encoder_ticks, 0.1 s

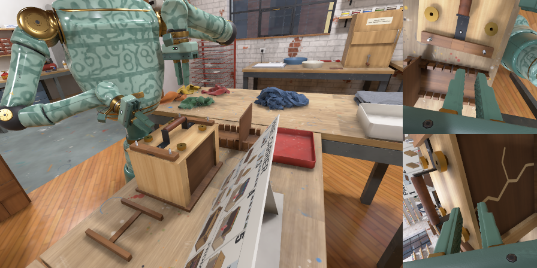R joints 18 36 -69 131 1 -76 -10, 356 -49 184, 78 37 -51, -47 -21 -86, 22. L joints 78 28 -72 112 131 -133 65, 384 94 321, 1 0 -100, -90 -43 -1, 15. Torso joints 516. Base. Camera 962 -253 457, -73 51 -46, 60 80 -7
2249,2456,1261,3536,2064,1182,1934,22,2933,2370,1228,3326,3541,540,2791,15,516,0,0,2048

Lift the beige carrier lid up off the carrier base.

2234,2462,1248,3504,1943,1258,1965,22,2933,2370,1228,3326,3541,540,2791,15,516,0,0,2048
